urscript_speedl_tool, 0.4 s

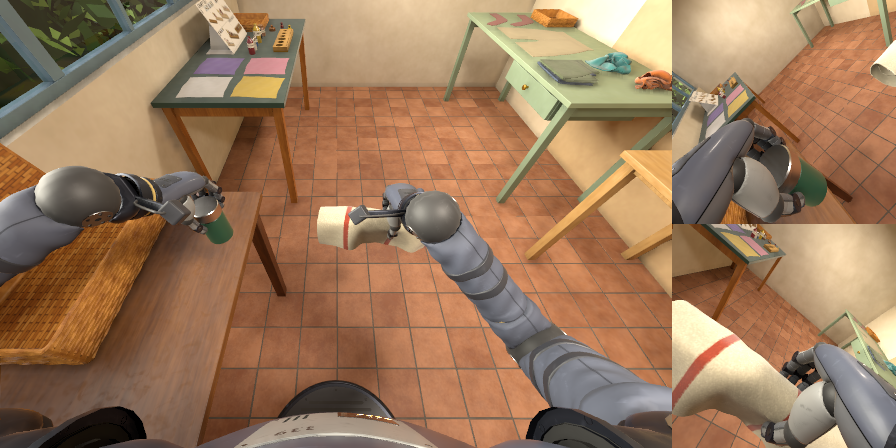R 122 452 367, 1 98 18, 0 -18 98, 52, tips 15 8 124, 21 75 126, 3 75 126, -13 72 121, -28 69 109. L -258 401 337, 4 99 14, -26 14 -96, 48, tips 15 -14 125, 21 -76 125, 4 -76 125, -13 -70 122, -27 -72 109. Base. Head 0 52. Camera 663, 0 79 61, 100 0 0

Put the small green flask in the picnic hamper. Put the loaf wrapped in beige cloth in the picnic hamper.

speedl(in_tool([0.000, 0.000, 0.000, 0.00, 0.00, 0.00]), a=5) # right
rq_move(155) # right
set_thumb([0.000, 0.000, 0.000]) # right
set_index([0.000, 0.000, 0.000]) # right
set_middle([0.000, 0.000, 0.000]) # right
set_ring([0.000, 0.000, 0.000]) # right
set_little([0.000, 0.000, 0.000]) # right
speedl(in_tool([0.000, 0.000, 0.000, 0.00, 0.00, 0.00]), a=5) # left
rq_move(167) # left
set_thumb([0.000, 0.000, 0.000]) # left
set_index([0.000, 0.000, 0.000]) # left
set_middle([0.000, 0.000, 0.000]) # left
set_ring([0.000, 0.000, 0.000]) # left
set_little([0.000, 0.000, 0.000]) # left
set_base([0.013, 0.000, 0.000])
set_head([0.00, 0.00])
